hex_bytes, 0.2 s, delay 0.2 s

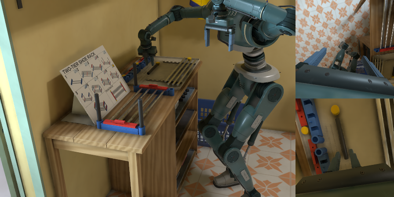R -23 713 2074, 11 95 28, 93 0 -36, 28. L 284 432 1444, 1 100 0, -70 0 72, 110. Base. Camera 784, -2 42 91, 100 5 0

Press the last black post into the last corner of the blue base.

8617F684B7F38CC7FBBDC800800800800800800000800800800
